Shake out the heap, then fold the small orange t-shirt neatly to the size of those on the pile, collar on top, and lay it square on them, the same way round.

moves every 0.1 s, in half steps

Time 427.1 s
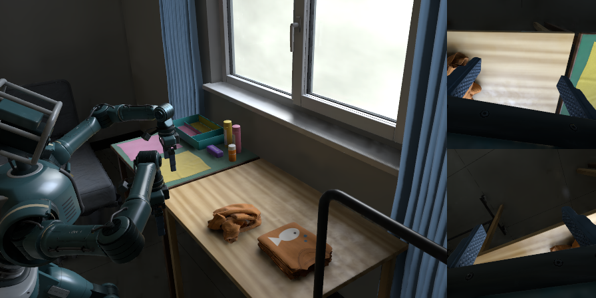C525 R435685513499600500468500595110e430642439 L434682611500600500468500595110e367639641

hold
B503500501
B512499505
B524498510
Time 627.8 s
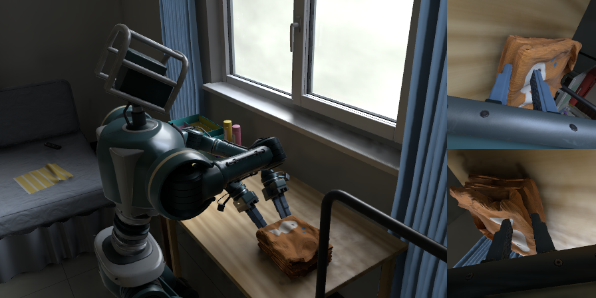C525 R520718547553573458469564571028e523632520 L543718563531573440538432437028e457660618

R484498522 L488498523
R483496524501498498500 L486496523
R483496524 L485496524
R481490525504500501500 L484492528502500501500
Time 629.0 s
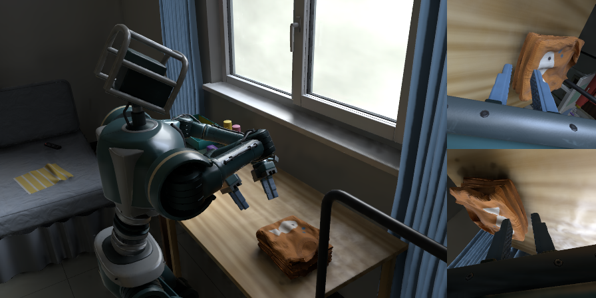C525 R506708561551578464466557575028e516628527 L534708579529578445541438433028e448651630

R503500499
hold
hold
R518492491502506505478
R536484481506512508500
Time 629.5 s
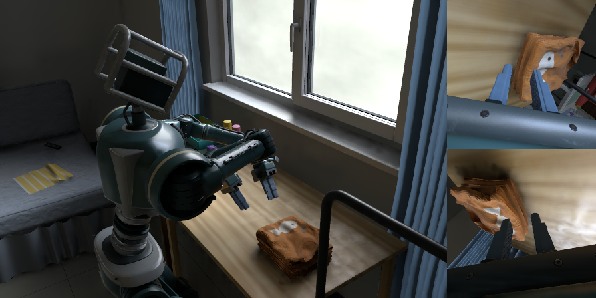C525 R507707560550579464466556576028e518628526 L534708578529578445541438433028e448651630

R560478468509520512500
R573478460510526514500
R582482459511530517500
R582490459511530517500
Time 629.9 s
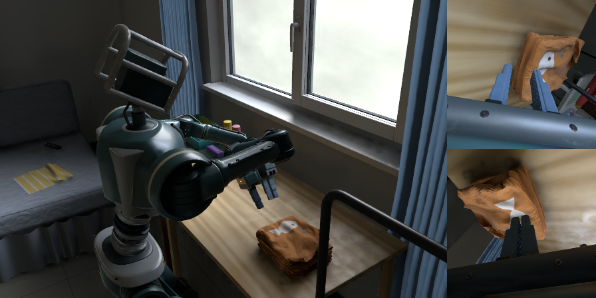C525 R522703553535586462476547585002e530623511 L534708578529578445541438433028e448651630

R580498458505530515500
R583504457499530515500
R581512456495530515500
R580518458495530515500
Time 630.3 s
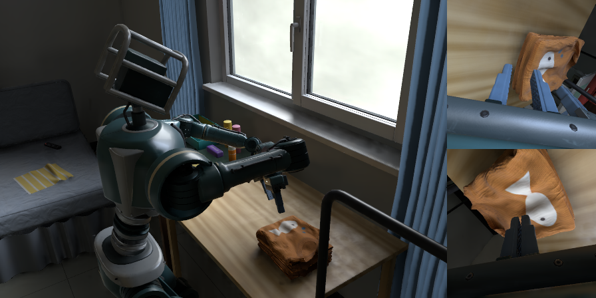C525 R539703544517589458490544589002e537625499 L534708578529578445541438433028e448651630

R582524459495530515500
R580528460495530513500
R564528468496524511500
R548524479497518508500
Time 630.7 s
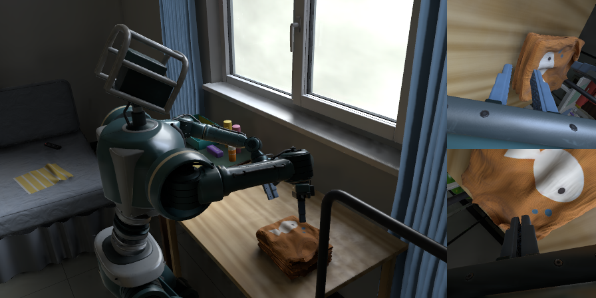C525 R555709536498588453504547588002e538631495 L534708578529578445541438433028e448651630

R525514490
R508506496
hold
R500500500500500500500
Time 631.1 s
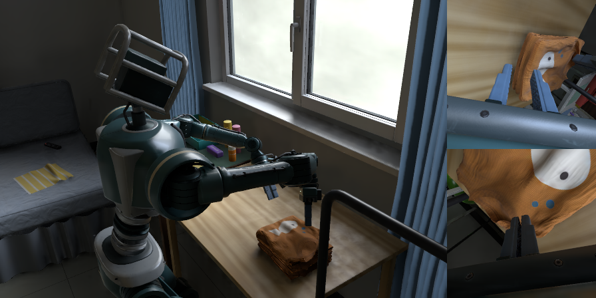C525 R558711534495588452506548588002e538633495 L534708578529578445541438433028e448651630

hold
hold
hold
hold
R506510496
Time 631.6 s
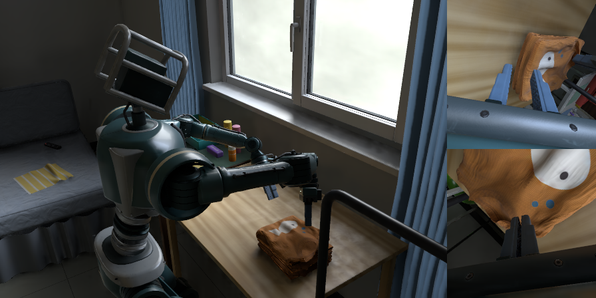C525 R558711535495588453506548588002e538633495 L534708578529578445541438433028e448651630

R510518491
R513522488
R515520488
R515514488
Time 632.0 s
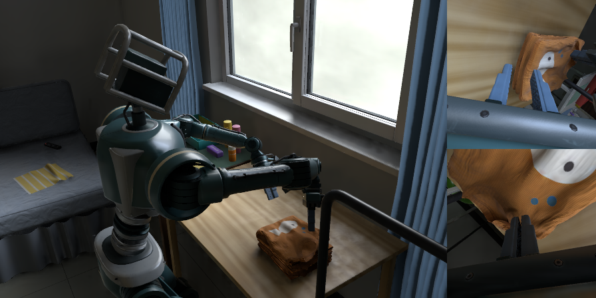C525 R561715532495588453506548588002e538636495 L534708578529578445541438433028e448651630

R515510486498500499500
R517508483
R519506481
R521502482
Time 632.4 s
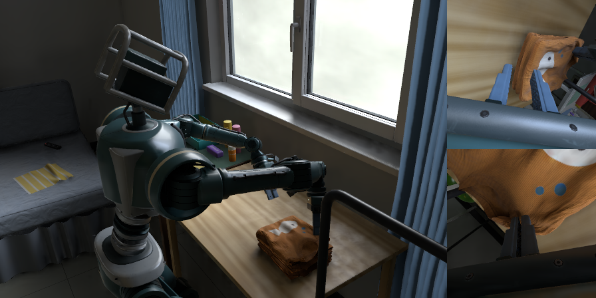C525 R565717529495587452507549587002e538637494 L534708578529578445541438433028e448651630

R519500483
R519500483
R518498485
R515498486
